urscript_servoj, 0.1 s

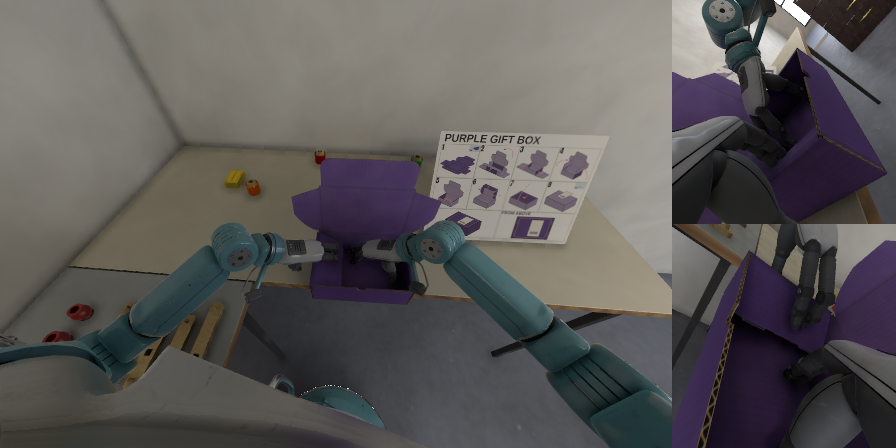R joints 49 18 -59 91 56 -62 -22, 458 16 796, 1 2 -100, 25 97 2, 96, tips 16 -7 123, 21 105 125, 4 106 125. L joints 5 34 -16 129 43 -61 -30, 413 159 833, 31 -4 -95, -49 85 -19, 82, tips 16 -1 124, 21 -99 126, 4 -98 125. Torso joints 284. Base. Head 17 50. Camera 149 23 1334, 61 19 -77, 30 -96 0
servoj([0.8479, 0.3195, -1.0258, 1.5958, 0.9825, -1.0902, -0.3802]) # right
rq_move(0) # right
set_thumb([0.016, -0.007, 0.123]) # right
set_index([0.021, 0.105, 0.125]) # right
set_middle([0.004, 0.106, 0.125]) # right
servoj([0.0796, 0.5888, -0.2784, 2.2466, 0.7447, -1.0692, -0.5252]) # left
rq_move(37) # left
set_thumb([0.016, -0.001, 0.124]) # left
set_index([0.021, -0.099, 0.126]) # left
set_middle([0.004, -0.098, 0.125]) # left
set_torso([0.284])
set_base([0.000, 0.000, 0.0000])
set_head([0.3002, 0.8730])

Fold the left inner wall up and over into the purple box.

servoj([0.8453, 0.3131, -1.0347, 1.5721, 0.9800, -1.0928, -0.3847]) # right
rq_move(1) # right
set_thumb([0.018, -0.007, 0.123]) # right
set_index([0.021, 0.106, 0.124]) # right
set_middle([0.003, 0.109, 0.125]) # right
servoj([0.2404, 0.6380, -0.3347, 2.1347, 0.9332, -1.1605, -0.6214]) # left
rq_move(71) # left
set_thumb([0.016, -0.015, 0.124]) # left
set_index([0.021, -0.100, 0.125]) # left
set_middle([0.003, -0.098, 0.125]) # left
set_base([0.000, 0.000, 0.0002])
